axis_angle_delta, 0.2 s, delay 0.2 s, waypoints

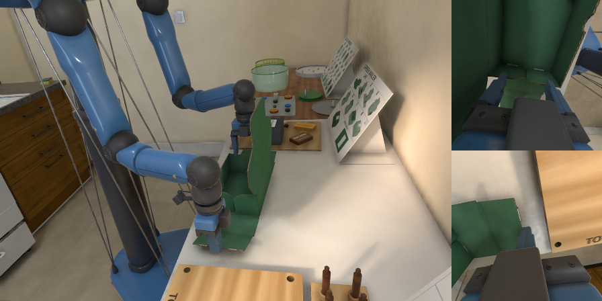R 470 -351 841, 0 -1 -100, 6 -100 1, 0. L 444 58 891, 0 -5 -100, -100 -6 0, 82. Base. Camera 753 -874 1426, -35 81 -47, 94 33 -11

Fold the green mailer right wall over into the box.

right position: -0.2 2.4 3.2; rotation: 0.91 -0.05 0.40 0.8
left position: -0.2 0.0 -0.8; rotation: -0.49 -0.08 -0.87 0.3; gripper: 8.2
base: 0.0 0.0 0.0
